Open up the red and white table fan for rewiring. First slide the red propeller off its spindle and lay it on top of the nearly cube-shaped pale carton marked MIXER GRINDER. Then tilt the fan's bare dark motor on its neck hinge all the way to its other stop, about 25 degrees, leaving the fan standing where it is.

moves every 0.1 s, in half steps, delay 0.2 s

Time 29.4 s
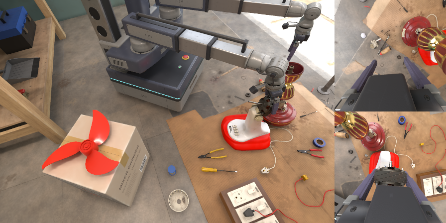C555 R604681377523597501505499400074e570620390 L657683464500600500456500410080e634620475

hold
R511502501502500506500
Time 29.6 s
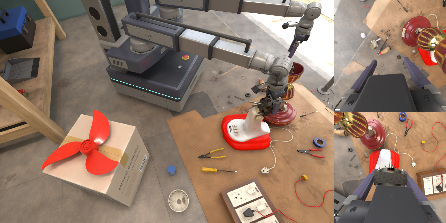C555 R604682377519598500504500400074e573620390 L657683464500600500456500410080e634620475

hold
hold
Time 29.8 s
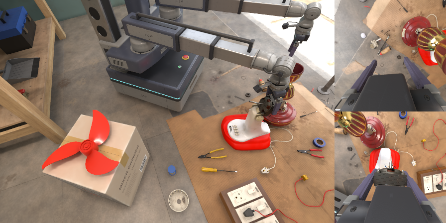C555 R604682377516599500504499400074e574620390 L657683464500600500456500410080e634620475

R511500501
hold
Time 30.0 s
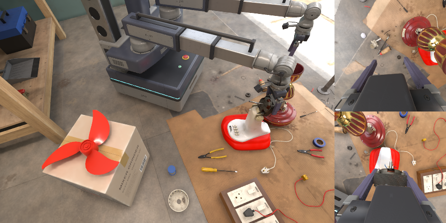C555 R604682377515599500504500400074e574620390 L657683464500600500456500410080e634620475

hold
R500500500500500500500
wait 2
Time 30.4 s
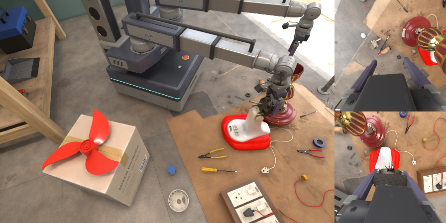C555 R604682377515599500504499400074e574620390 L657683464500600500456500410080e634620475

hold
R500498500500500500500 L500498500
